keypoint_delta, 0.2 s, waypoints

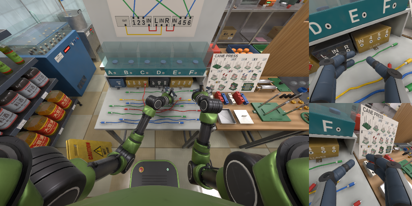R 330 517 471, 54 34 77, 83 -40 -40, 26, tips 0 -22 145, 12 21 147, -12 21 147. L 117 582 519, 26 34 90, 88 29 -37, 26, tips 0 22 146, 12 -21 147, -12 -21 146. Base. Head 0 55. Camera 1503, 0 82 57, 100 0 0

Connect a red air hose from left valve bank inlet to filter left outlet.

R500500500t500500500i500500500m500500500 L515500513565502449575500480t500500500i500499500m500499500 B501500500 E499500
